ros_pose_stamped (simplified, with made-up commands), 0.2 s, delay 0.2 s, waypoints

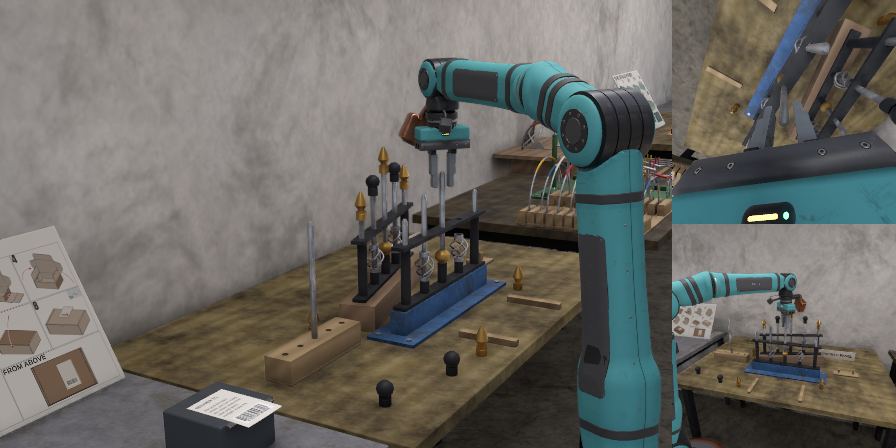R 611 -269 1056, 0 1 -100, 58 82 0, 25. Base. Camera -493 1232 1410, 67 -70 -23, -73 -68 -3
pose: {position: {x: 0.6112, y: -0.2690, z: 1.0563}, orientation: {x: -0.304, y: -0.953, z: -0.002, w: 0.002}}
gripper: {position: 0.0255}
base: {forward: 0.0000, left: 0.0000, turn_left: 0.000}

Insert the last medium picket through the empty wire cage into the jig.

pose: {position: {x: 0.6113, y: -0.2685, z: 1.1090}, orientation: {x: -0.308, y: -0.951, z: -0.002, w: 0.001}}
